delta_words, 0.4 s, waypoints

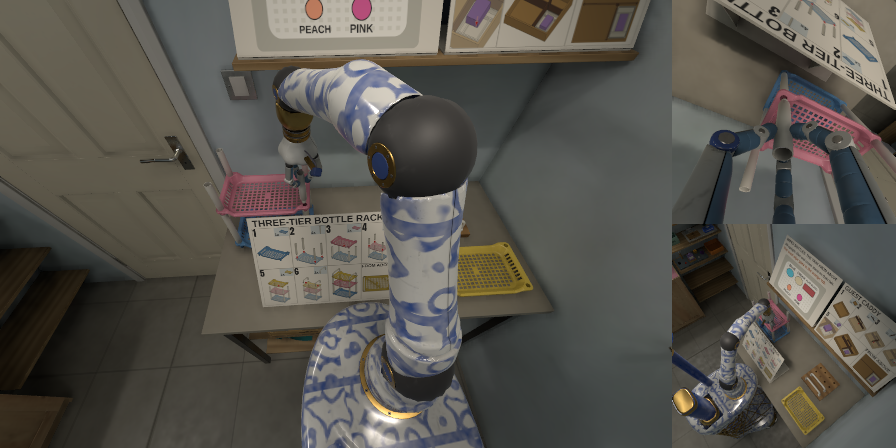R -97 464 506, -7 99 13, -100 -7 -2, 14, tips 0 -17 146, 14 8 146, -11 6 146. Base. Camera 788, 0 80 60, 100 0 0

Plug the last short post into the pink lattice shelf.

R right 2 down 9 close 14t500514493i486488491m514492492 B500500500
